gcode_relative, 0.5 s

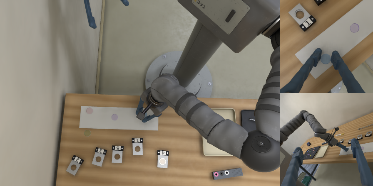R 361 -245 302, 28 96 -7, 87 -29 -39, 124. L 486 65 38, 36 -2 -93, -6 -100 0, 26. Camera 599 152 1013, -17 -16 -97, -73 69 1

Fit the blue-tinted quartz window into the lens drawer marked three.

T2 G91 G1 X104.3 Y1.8 Z7.4 A-0.3 B-5.8 C2.5 S23.1
